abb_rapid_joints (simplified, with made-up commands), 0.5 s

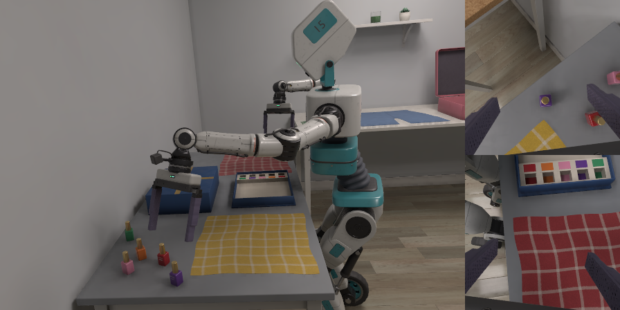R joints 132 79 -122 126 -62 77 -47, 339 -245 175, 0 39 -92, 100 0 0, 128. L joints 85 74 -68 47 -120 86 46, 430 788 170, 10 38 -92, 97 -26 0, 128. Torso joints 316. Base. Camera -50 1553 648, 33 -90 -29, -94 -32 -8
T_ROB_R: MoveAbsJ [131.8,79.0,-122.1,125.5,-61.9,77.2,-46.9], v10, fine, tool0;
T_ROB_R: g_MoveTo 128.0;
T_ROB_L: MoveAbsJ [85.4,74.0,-67.8,47.4,-119.6,85.9,45.6], v10, fine, tool0;
T_ROB_L: g_MoveTo 128.0;
Set_torso [315.8];
Set_base [0.0,0.0,0.0];

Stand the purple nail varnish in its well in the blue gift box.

T_ROB_R: MoveAbsJ [131.9,79.0,-122.1,125.5,-61.9,77.2,-46.9], v10, fine, tool0;
T_ROB_L: MoveAbsJ [74.6,74.6,-69.4,48.3,-114.6,76.5,49.8], v150, fine, tool0;
T_ROB_L: g_MoveTo 53.9;
